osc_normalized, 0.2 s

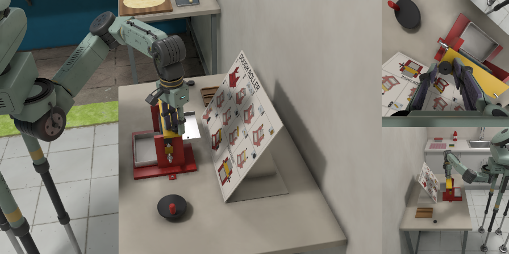R 626 -35 172, 0 0 -100, -61 79 0, 37. Base. Camera 660 -957 889, 1 79 -62, 100 -5 -5

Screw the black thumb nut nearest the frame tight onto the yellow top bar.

[0.002, 0.000, 0.002, 0.000, 0.000, 0.710, 0.39, 0.000, 0.000, 0.000]
